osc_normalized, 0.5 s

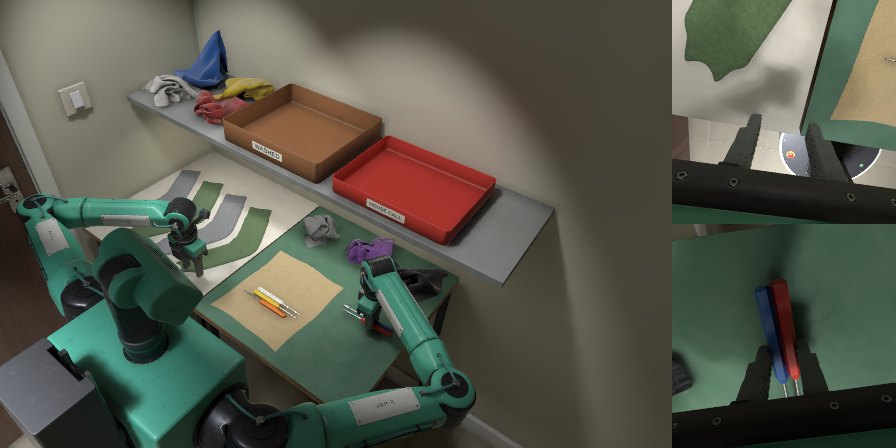R 613 -156 809, 0 0 -100, -100 -5 0, 26. L 401 342 872, 1 0 -100, 1 -100 0, 46. Base. Camera -193 -590 1960, 61 44 -66, 60 -80 3

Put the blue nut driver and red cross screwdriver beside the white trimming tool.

[-0.078, 0.172, 0.084, -0.002, 0.000, -0.016, 0.63, 0.000, 0.000, 0.000, 0.000, 0.000, 0.000, 0.17, 0.000, 0.000, 0.000]
